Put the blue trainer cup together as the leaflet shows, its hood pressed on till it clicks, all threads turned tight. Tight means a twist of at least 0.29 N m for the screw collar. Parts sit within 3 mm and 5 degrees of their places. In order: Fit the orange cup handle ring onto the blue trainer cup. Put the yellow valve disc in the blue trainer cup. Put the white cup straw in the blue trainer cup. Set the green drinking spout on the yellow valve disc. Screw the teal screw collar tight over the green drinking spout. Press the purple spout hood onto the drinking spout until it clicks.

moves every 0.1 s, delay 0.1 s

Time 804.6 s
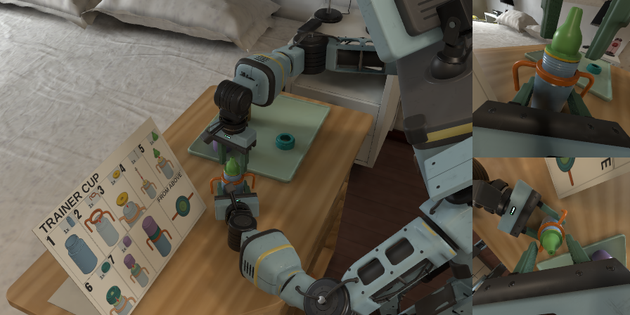C540 R502717499500600500417500556056e553665557 L502740504488519597599500512059e553713390

R500468501500499500500e500481501
R504472505500496500500e502482507
R509482512500494500520
R515497522500491499500
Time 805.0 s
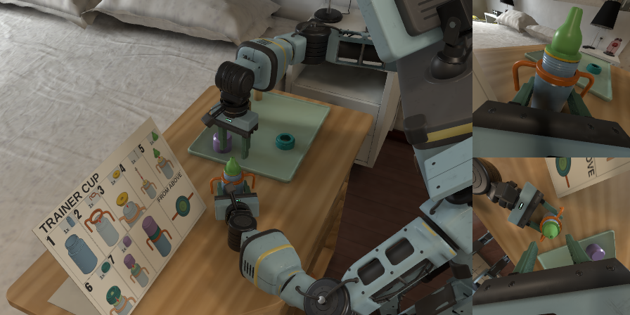C540 R504706501500600500414499551056e554658560 L502740504488519597599500512059e553713390

R519509529500488499500
R523517534500485500500
R524517535500483500500
R525517534500482499500
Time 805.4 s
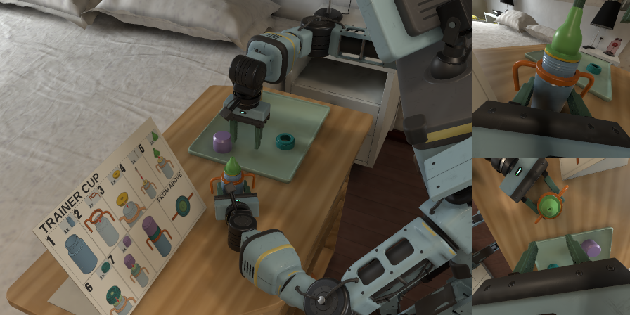C540 R513711515499600500405499532068e561662576 L502740504488519597599500512059e553713390

R523517532500482499500e522506533
R522517532500482500500
R522515532500482500500
R522515531500482499500
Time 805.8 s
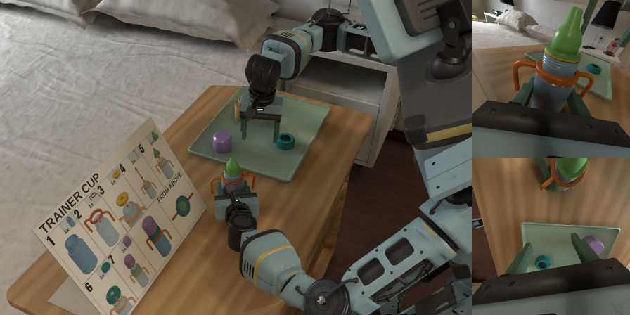C540 R523718529499600500400499505076e571665590 L502740504488519597599500512059e553713390

R522516531500483499500
R523517532500483500500
R524517534500482500500
R525518536501483499500e534501524
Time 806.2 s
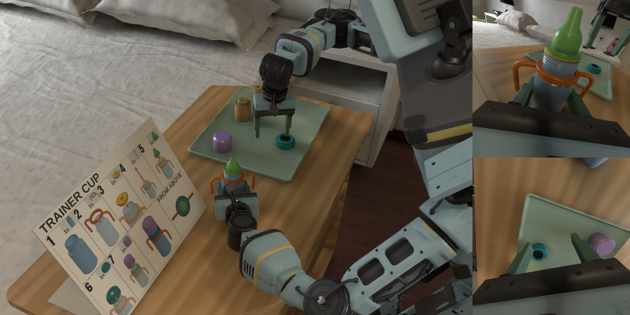C540 R532725543500600500402500479076e583668602 L502740504488519597599500512059e553713390

R525519536501484500500
R523519533500485500500
R520520528500488500500
R512518517500493499500
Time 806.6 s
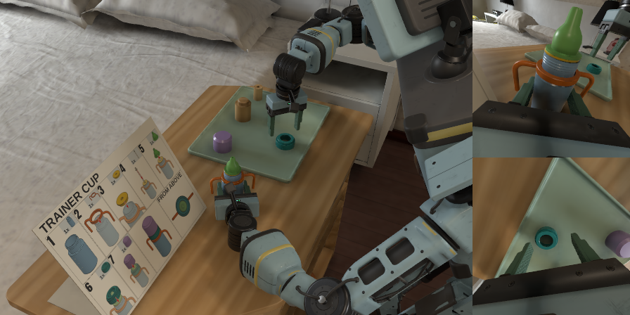C540 R542734558499600500409499458076e598669610 L502740504488519597599500512059e553713390

R505515507
R500509502500499500500
hold
hold
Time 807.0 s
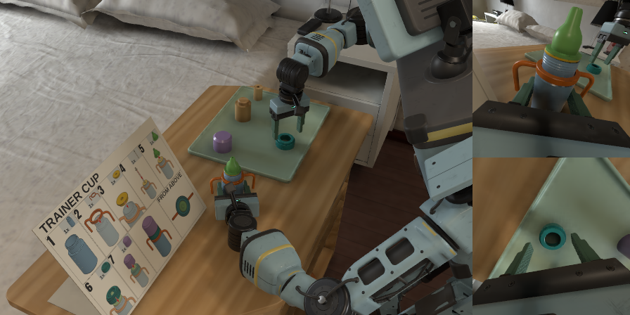C540 R543738560500600500411500455076e599671611 L502740504488519597599500512059e553713390

R500500500
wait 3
R498506501
R497512501
R498517501
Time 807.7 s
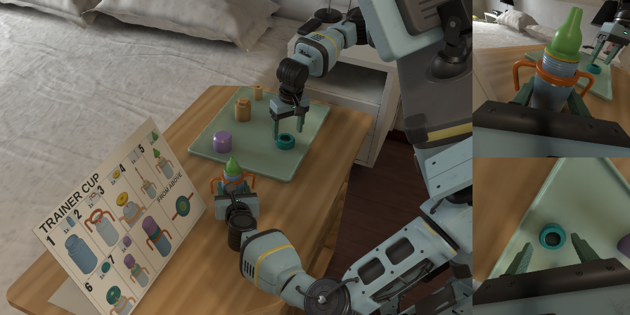C540 R543739560500600500410500456076e599672611 L502740504488519597599500512059e553713390

R499518501
R499516501
R499512500
R500506499
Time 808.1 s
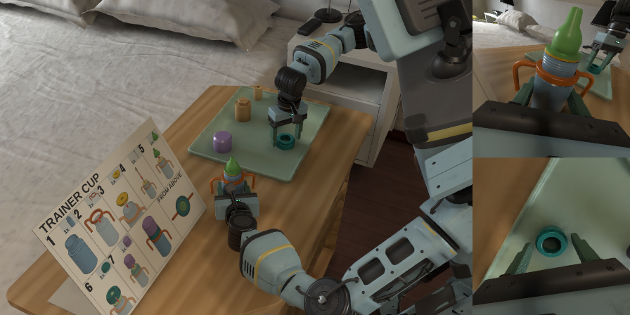C540 R542746560500600500410500456076e598674610 L502740504488519597599500512059e553713390

hold
R500500500
R500500500500500500474
hold
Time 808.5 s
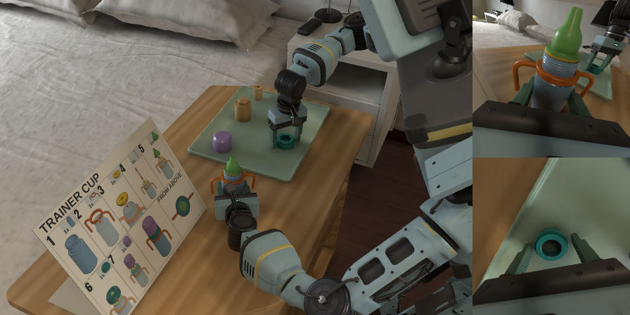C540 R542747560500600500410500456073e598675610 L502740504488519597599500512059e553713390

hold
hold
hold
hold
R499492500500498500500
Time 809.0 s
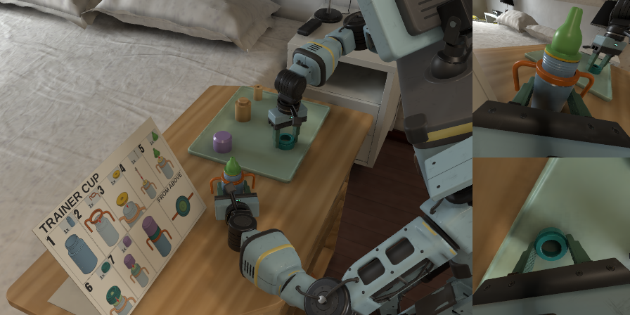C540 R542747560500600500410500456057e598675610 L502740504488519597599500512059e553713390

R497483497500496500490
R491475488500492500500e487489496
R485471477500487500500
R480472471500483500500
